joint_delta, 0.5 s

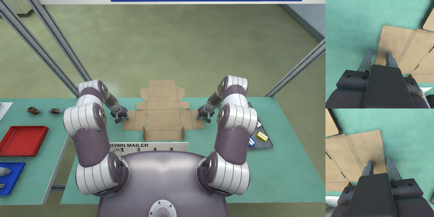R joints 16 65 22 74 19 21 -35, 466 -281 16, 1 12 -99, 2 -99 -12, 42. L joints 17 58 39 62 16 24 -30, 460 283 16, -1 -12 -99, 2 -99 12, 42. Torso joints 883. Base. Head 0 58. Camera 9 0 885, 53 0 -85, 0 -100 0

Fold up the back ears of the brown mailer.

R488504502497515500498499 L487506499497510503502499 T499 B500500500 E500499
